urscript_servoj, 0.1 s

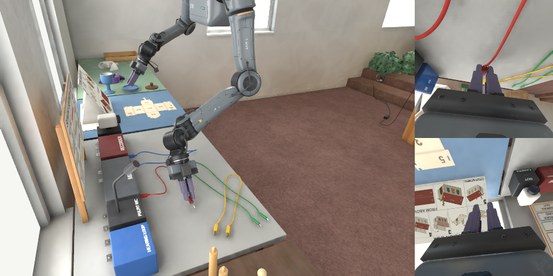R joints -23 50 -17 125 -16 -51 60, 376 -278 237, 57 6 -82, -9 100 1, 18. L joints -9 16 -7 74 45 -64 64, 305 495 45, -5 54 -84, -100 -10 0, 12. Torso joints 652. Base. Camera 534 1197 699, -34 -80 -49, -93 38 2
servoj([-0.4056, 0.8729, -0.3029, 2.1812, -0.2713, -0.8973, 1.0549]) # right
rq_move(207) # right
servoj([-0.1588, 0.2748, -0.1301, 1.2842, 0.7841, -1.1229, 1.1203]) # left
rq_move(222) # left
set_torso([0.652])
set_base([0.000, 0.000, 0.0000])

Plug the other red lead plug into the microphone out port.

servoj([-0.4059, 0.8723, -0.3044, 2.1812, -0.2679, -0.8977, 1.0523]) # right
servoj([-0.2228, 0.3267, -0.1434, 1.4193, 0.7772, -1.1584, 1.0620]) # left
rq_move(254) # left
